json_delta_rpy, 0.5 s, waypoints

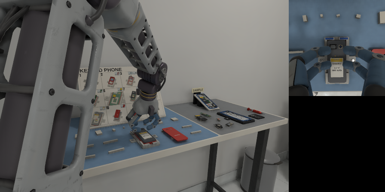R 868 92 41, 25 26 -93, 73 -68 0, 23, tips 18 -19 131, 18 21 131, -18 20 131, -18 -20 131. Base. Camera 279 -164 323, 90 37 -23, 38 -92 0

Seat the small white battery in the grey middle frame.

{"arm": {"position": {"x": -9.0, "y": -9.0, "z": -4.5}, "rotation": {"roll": 0.6, "pitch": -0.5, "yaw": -0.5}, "grip": 0.10, "thumb": {"thumb_x": 0.0, "thumb_y": 3.9, "thumb_z": 0.0}, "index": {"index_x": 0.0, "index_y": -7.1, "index_z": -0.5}, "middle": {"middle_x": 0.0, "middle_y": -6.8, "middle_z": -0.5}, "ring": {"ring_x": 0.0, "ring_y": 6.8, "ring_z": -0.5}}}
